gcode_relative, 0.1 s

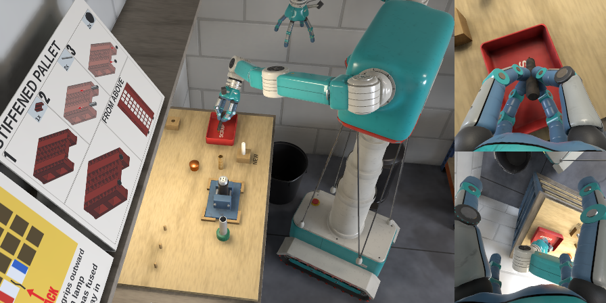R 391 -48 360, 0 0 -100, 0 100 0, 126, tips 0 -73 123, 72 0 123, 0 72 123, -72 0 123. L 547 224 81, -1 68 -73, 68 54 49, 7, tips 0 11 123, 9 0 122, 0 -9 122, -11 0 122. Base. Camera -129 1388 1388, 33 -58 -74, -87 -49 0

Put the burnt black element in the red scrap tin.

T2 G91 G1 X0.1 Y0.2 Z-3.0 A0.0 B0.0 C0.0 S0.0
